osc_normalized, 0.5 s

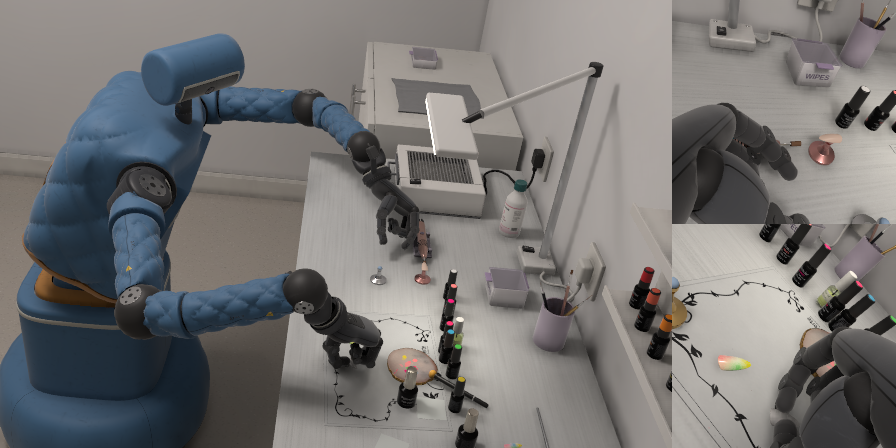R 640 -560 -1, 0 0 -100, 94 35 0, 0, tips 17 34 107, 25 55 109, 6 45 65, -13 42 58. L 722 -212 42, -13 -74 -66, -97 -3 22, 16, tips 17 -24 123, 26 -69 125, 6 -44 75, -13 -40 67. Camera 562 -1590 941, 2 85 -53, 100 3 9

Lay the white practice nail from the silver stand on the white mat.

[0.000, 0.000, 0.000, 0.000, 0.000, 0.000, 0.69, 0.001, -0.057, 0.010, 0.009, 0.068, -0.001, 0.000, 0.000, 0.040, -0.001, -0.008, 0.034, 0.000, 0.000, 0.000, 0.000, 0.000, 0.000, 0.67, 0.000, 0.000, 0.000, 0.000, 0.000, 0.000, 0.000, 0.000, 0.000, 0.000, 0.000, 0.000]
